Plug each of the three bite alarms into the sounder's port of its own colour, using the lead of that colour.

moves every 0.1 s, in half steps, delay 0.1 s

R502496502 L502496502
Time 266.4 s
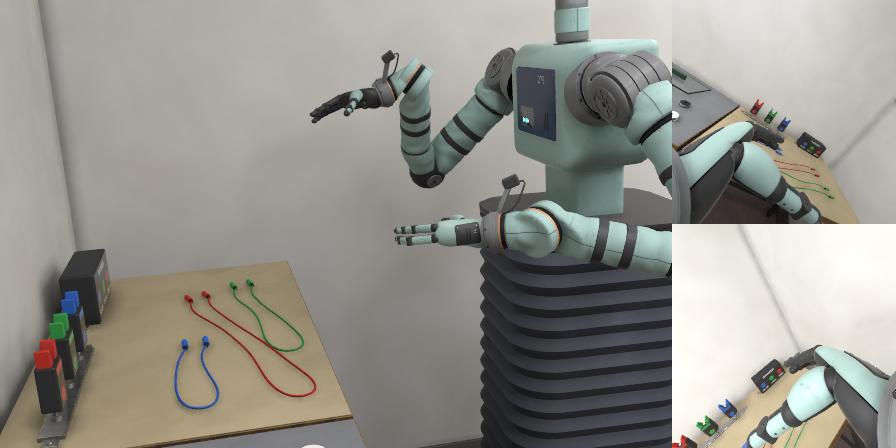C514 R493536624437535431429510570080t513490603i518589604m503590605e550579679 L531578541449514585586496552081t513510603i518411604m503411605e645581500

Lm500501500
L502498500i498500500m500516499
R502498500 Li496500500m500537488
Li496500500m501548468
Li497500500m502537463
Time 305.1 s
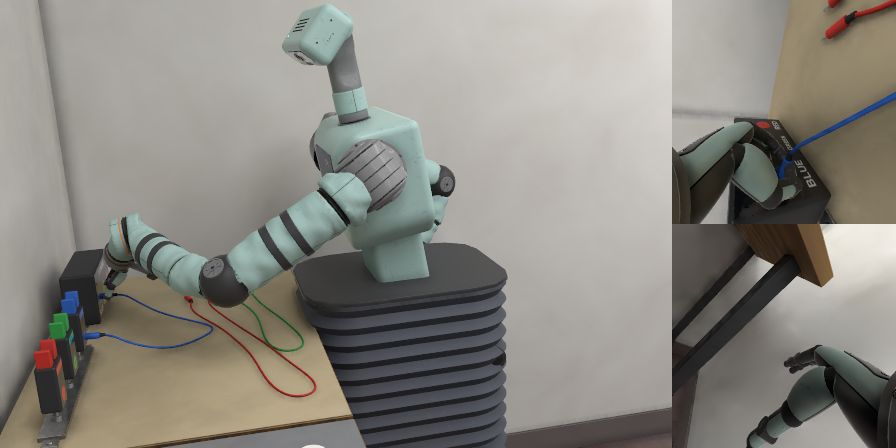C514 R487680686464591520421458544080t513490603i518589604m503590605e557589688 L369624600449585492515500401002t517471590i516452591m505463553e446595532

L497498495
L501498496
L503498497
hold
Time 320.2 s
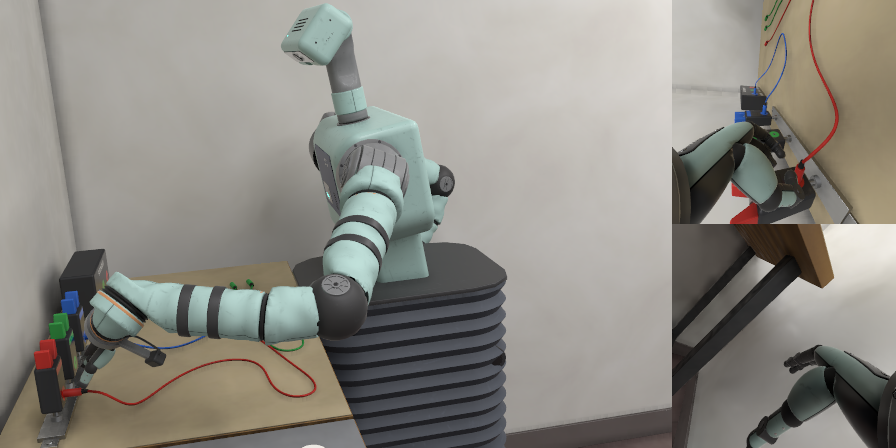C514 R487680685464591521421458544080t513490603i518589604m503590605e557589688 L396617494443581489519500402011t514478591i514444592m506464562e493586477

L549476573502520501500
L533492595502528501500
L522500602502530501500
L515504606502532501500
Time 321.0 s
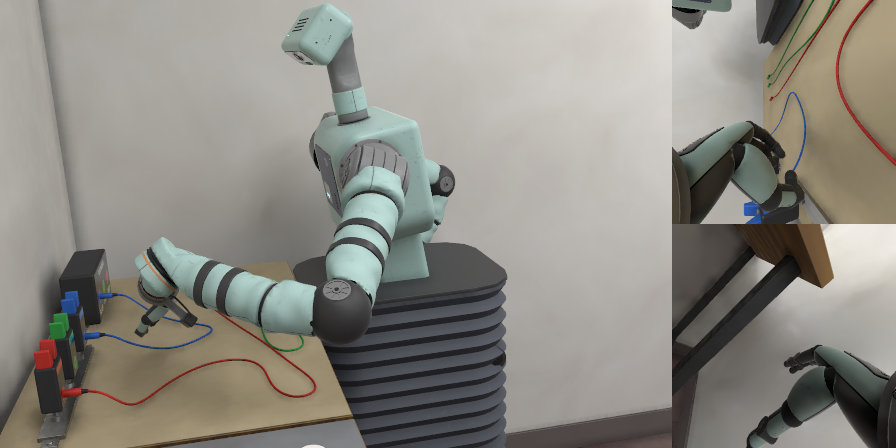C514 R487680685464591521421458544080t513490603i518589604m503590605e557589688 L410615535441580512480500402011t514478591i514444592m506464562e495589478

L515506605501532502500
L515504605503532503500
L515504605502532501500
L516504603502532501500
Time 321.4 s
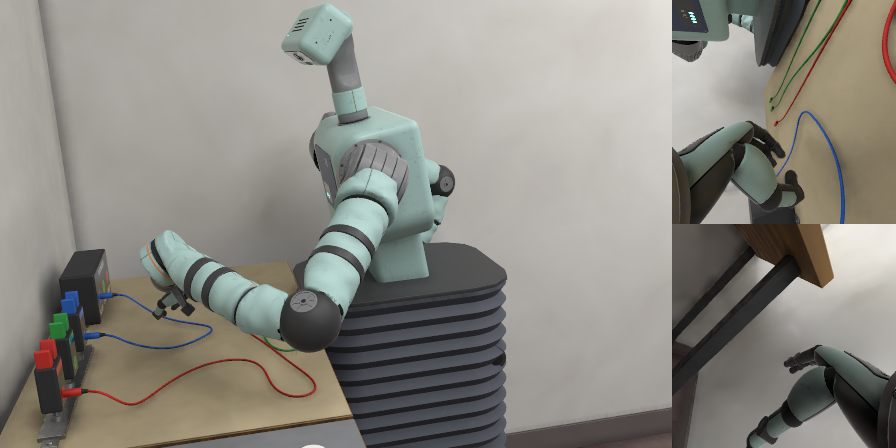C514 R487680685464591521421458544080t513490603i518589604m503590605e557589688 L413617558445579527457501410011t514478591i514444592m506464562e484594484

L516504603501532502500
L515504605501530502500
L515504605501530502500
L516504603501530502500
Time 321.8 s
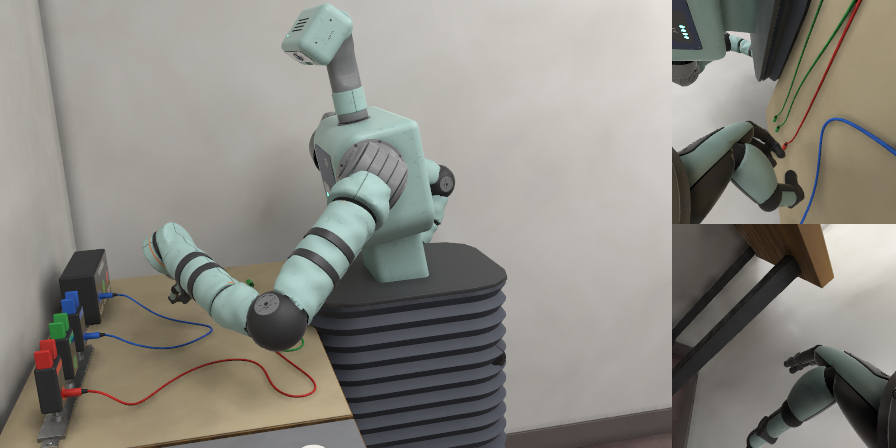C514 R487680685464591521421458544080t513490603i518589604m503590605e557589688 L416619582452578540436501423011t514478591i514444592m506464562e471598496

L516504603501532502500e449516575
L514504596501528502500
L513502583501524502500
L511500568502520501500
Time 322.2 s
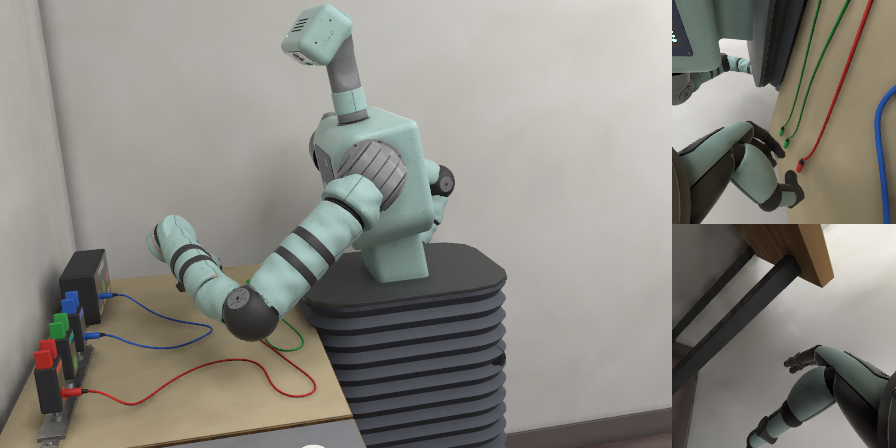C514 R487680685464591521421458544080t513490603i518589604m503590605e557589688 L419621604461577551421500439011t514478591i514444592m506464562e459601512

L510500557502518501500
L509500540501512502500
hold
hold
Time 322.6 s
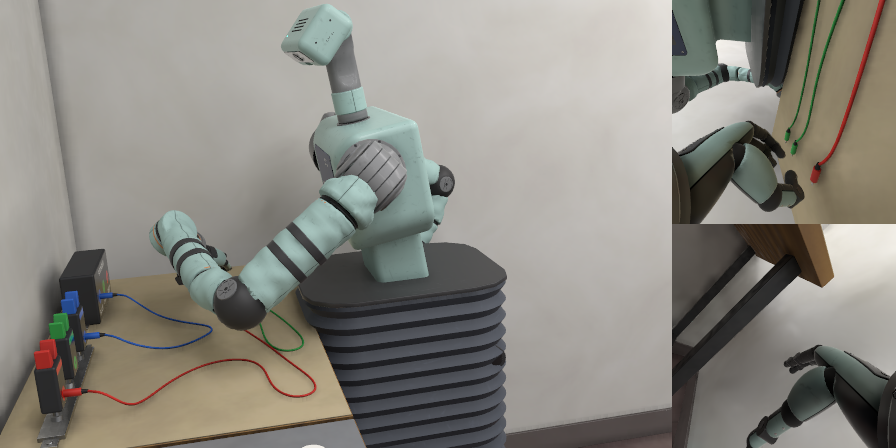C514 R487680685464591521421458544080t513490603i518589604m503590605e557589688 L421621616467576555414500449011t514478591i514444592m506464562e454601523

L502496499500500500500
hold
hold
hold
L501498498
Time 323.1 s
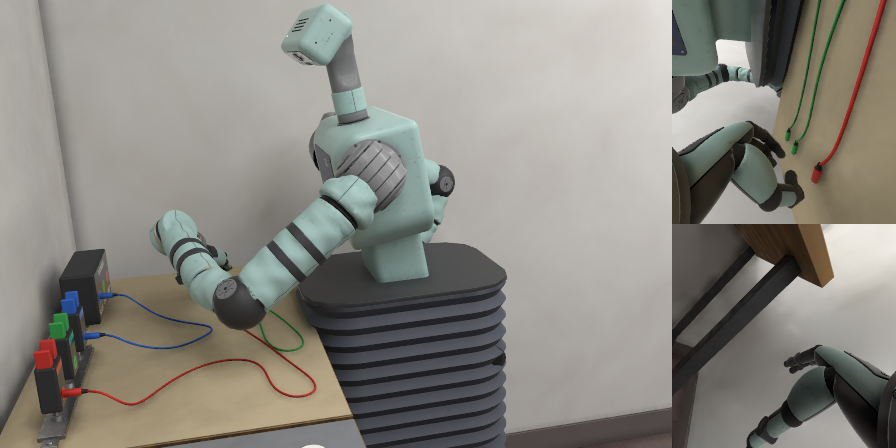C514 R487680685464591521421458544080t513490603i518589604m503590605e557589688 L421621616467576555414500449011t514478591i514444592m506464562e453601523

L501498496
hold
hold
hold
L497510510
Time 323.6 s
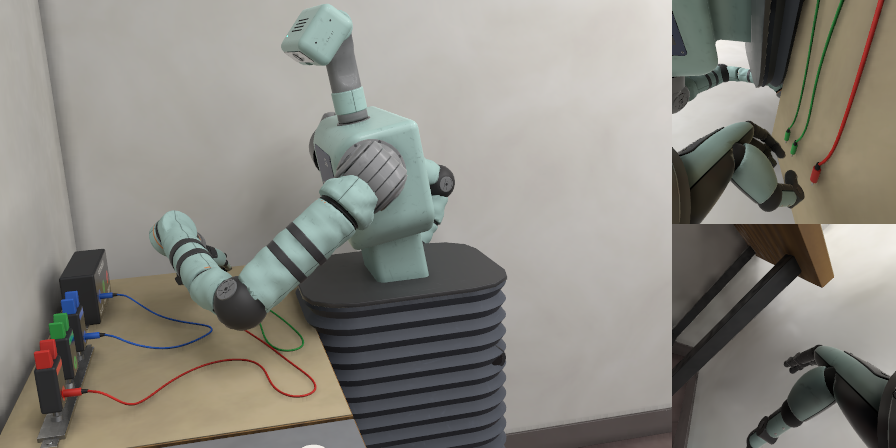C514 R487680685464591521421458544080t513490603i518589604m503590605e557589688 L421621615467576555414500449011t514478591i514444592m506464562e454601523

L492524521
L490534528
L487540530
L489536524500500500500
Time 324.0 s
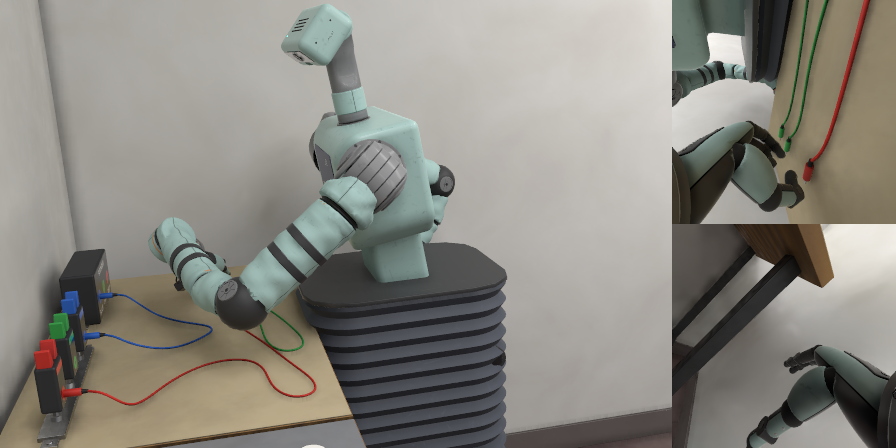C514 R487680685464591521421458544080t513490603i518589604m503590605e557589688 L419627619467577555414500449011t514478591i514444592m506464562e454603527

L495528515t500497500i500503500
L500520508499500502500t500495500i501505500
L499516502i501505500
L500508500i501505500
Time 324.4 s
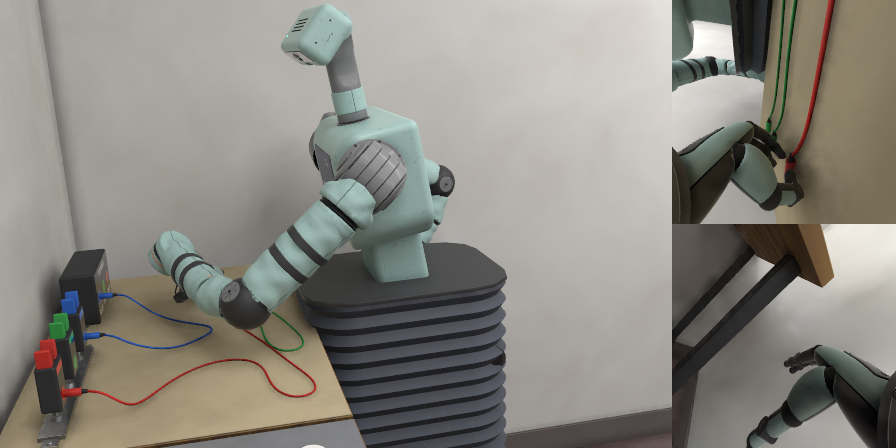C514 R487680685464591521421458544080t513490603i518589604m503590605e557589688 L417634623468577555414500449008t514476591i515446592m506464562e454605533

Li500505500
Lt500498500
Li500505500
Lt501502500i501506500
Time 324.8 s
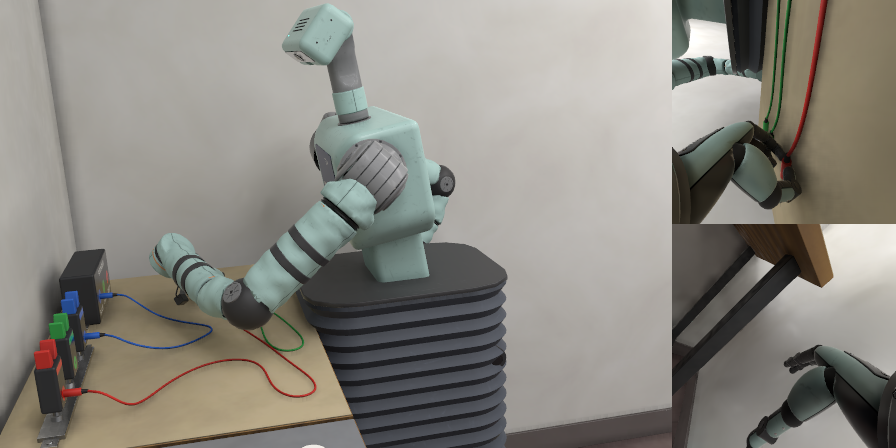C514 R487680685464591521421458544080t513490603i518589604m503590605e557589688 L417635624467577555414500449003t514473591i515450592m506464562e455606533

Lt501500499i501503499
Lt501495497i501506496m500500499
Lt501490495i502508494m500500497
L499500498i502509495
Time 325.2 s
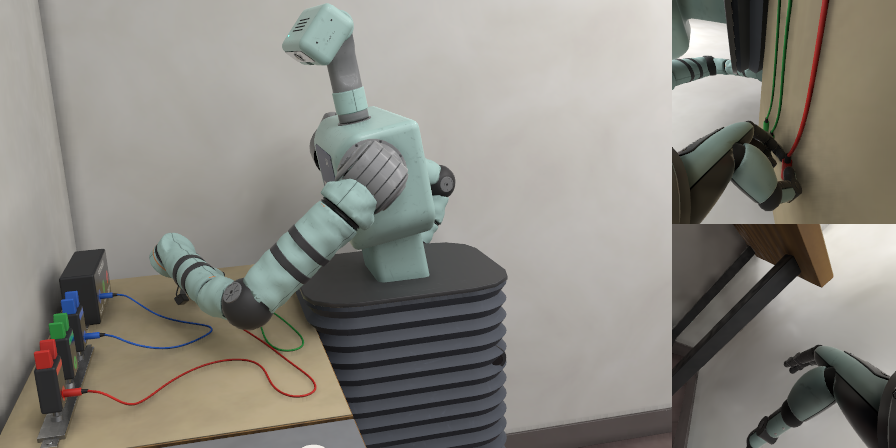C514 R487680686464591520421458544080t513490603i518589604m503590605e557589688 L417635624467577555414500449003t515473590i515451592m506464562e455606533

L501490498t501490496m500500497
L501478498t501491496m500500497
L494464500501494498500t501492497i501508496
L482458503502486499500t500495498i500505497m500500497
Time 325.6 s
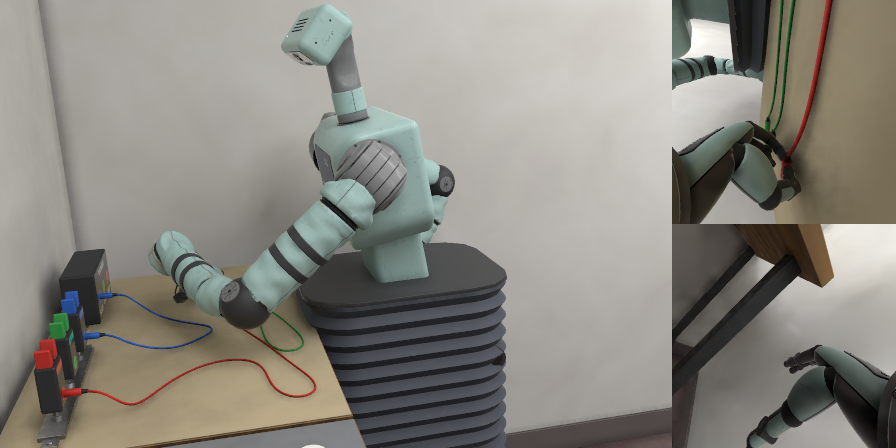C514 R487680685464591521421458544080t513490603i518589604m503590605e557589688 L417633623467577555414500449001t515472590i516452592m506464558e454605533

L471454508502476499500t500497499i499504498
L461454512503468497500m500500497
L457456512505464497500i500504498
L457460512505464497500t501495498i501505498m500499498
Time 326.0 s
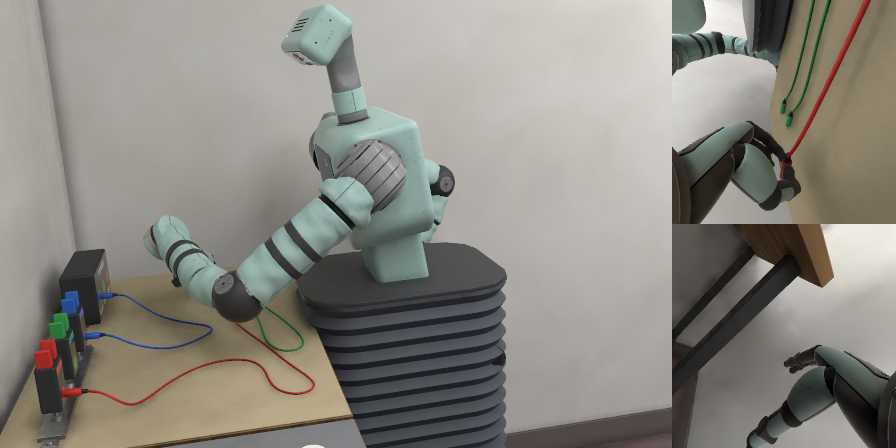C514 R487680685464591521421458544080t513490603i518589604m503590605e557589688 L410624625460577550424502435002t515472590i515452592m506464555e451601533

L457466512505464497500t501494497i501506497
L457472512505462497500t501493497i502507497
L455478512503462497500t501492496i502508496e486482511
L454482514503462497500t501491495i502509495e483478509
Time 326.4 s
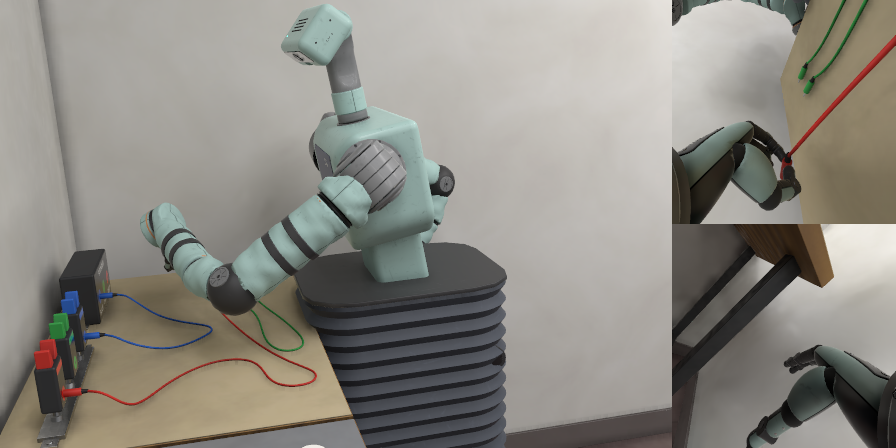C514 R487680685464591521421458544080t513490603i518589604m503590605e557589688 L398617628448577538448507415002t515472590i516452592m506463553e448597536

L454484514505462497500t501490495
L455486512505464497500t501489495i500510494
L455486512503464497500
L455486512503462497500
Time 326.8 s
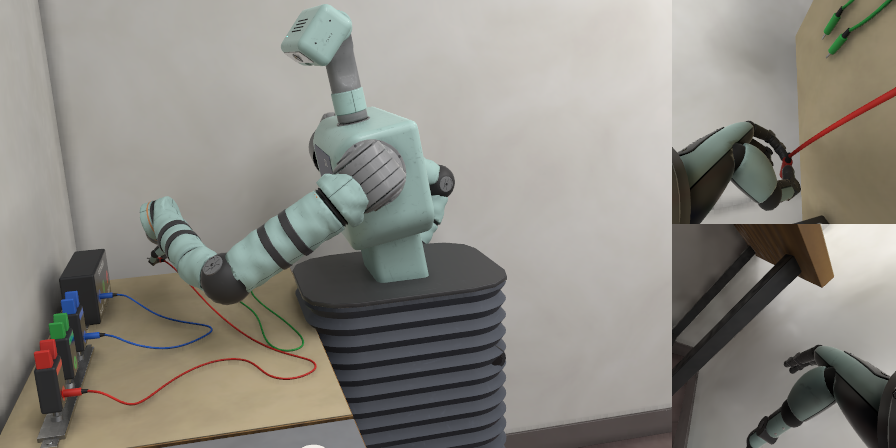C514 R487680685464591521421458544080t513490603i518589604m503590605e557589688 L388614630443578526471511405002t514472590i517452592m506463553e446595539

L454488514504462499500
L454488514504464499500
L457488512503464497500
L462490510503468497500
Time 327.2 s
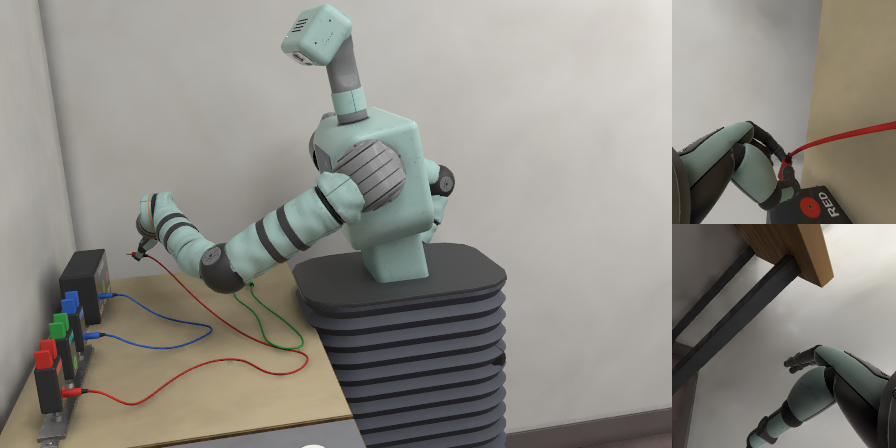C514 R487680685464591521421458544080t513490603i518589604m503590605e557589688 L377612633440579512499514401002t514472590i515452592m506463553e444593547

L471492506502476499500
L482494503500484500500e496486520
L491494502499490502500e496488507
Lt501493497i501507496e499496502
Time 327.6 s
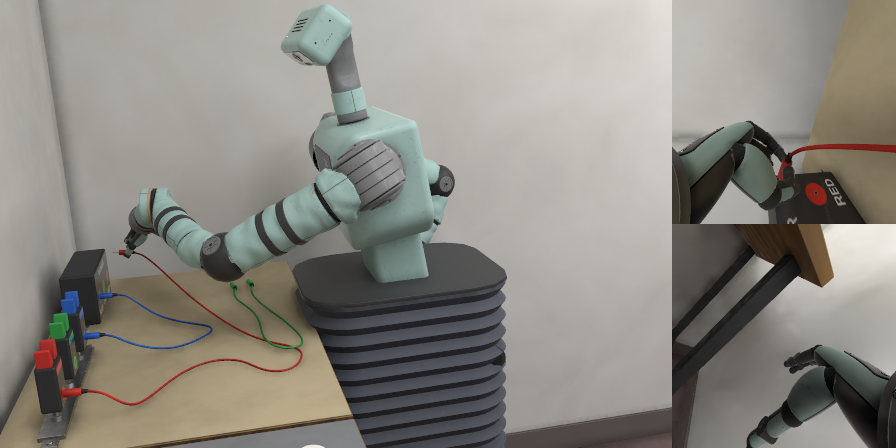C514 R487680686464591520421458544080t513490603i518589604m503590605e557589688 L370611635440580502518515403002t514472590i515452592m506463553e443590554

Lt501496498i501505497m500499499
hold
hold
Li501505498
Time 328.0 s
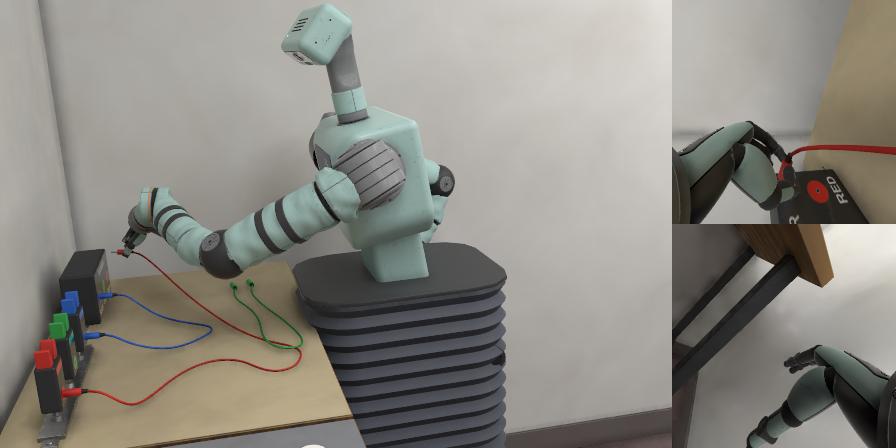C514 R487680685464591520421458544080t513490603i518589604m503590605e557589688 L370611635440580501519516403002t515472590i515452592m506462552e443589555

hold
hold
hold
hold
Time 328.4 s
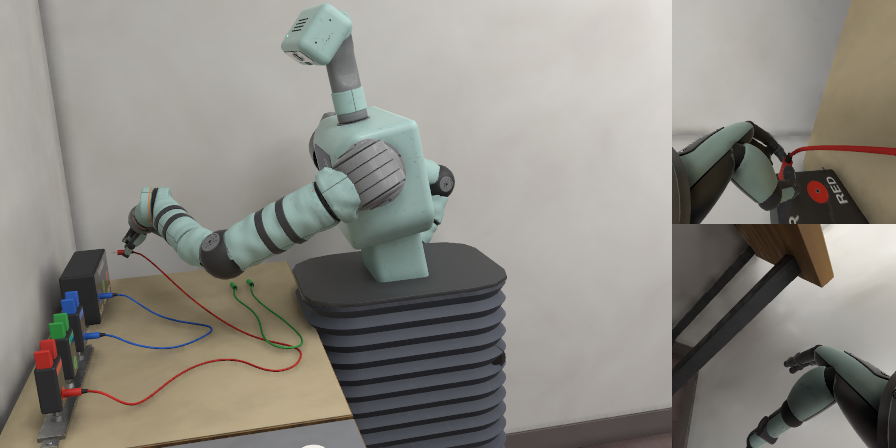C514 R487680685464591520421458544080t513490603i518589604m503590605e557589688 L370611635440580501519516403003t515472590i516452592m506462552e443589555

hold
L501518496501502496500
L500540492503504490500
L499550489501504488500
L497548491501504490500e500500500
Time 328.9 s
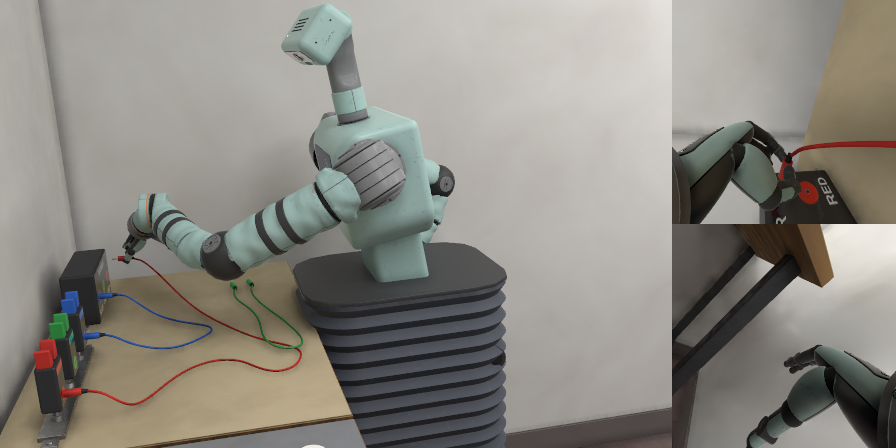C514 R487680686464591520421458544080t513490603i518589604m503590605e557589688 L370617634444583503518516403003t515472590i516452592m506462552e444591555

L493532494502504494500e494490500
L490514493501502496500e491484502
L492502493i501505497m500500501
L493496496
